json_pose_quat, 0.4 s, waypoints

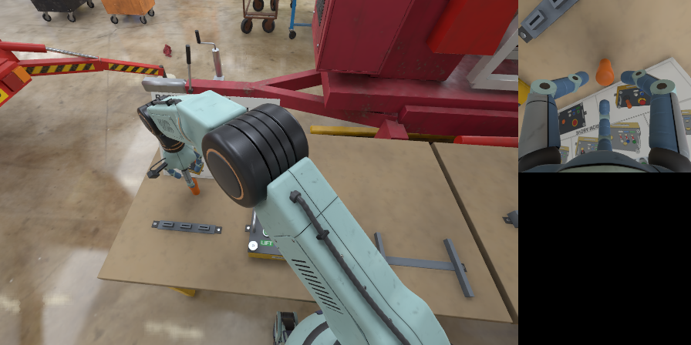R 421 484 104, 0 0 -100, 87 50 0, 53, tips 0 -34 146, 30 17 146, -30 17 147. Base. Camera 41 217 701, 57 5 -82, 10 -100 0
{"arm": {"position": [0.421, 0.484, 0.104], "rotation": [0.000, 0.499, 0.866, -0.003], "gripper": 0.053, "thumb": [0.000, -0.034, 0.146], "index": [0.030, 0.017, 0.146], "middle": [-0.030, 0.017, 0.147]}, "base": [0.000, 0.000, 0.000]}

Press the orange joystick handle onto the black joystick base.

{"arm": {"position": [0.421, 0.485, 0.092], "rotation": [0.000, 0.499, 0.867, -0.001], "index": [0.031, 0.017, 0.146]}}
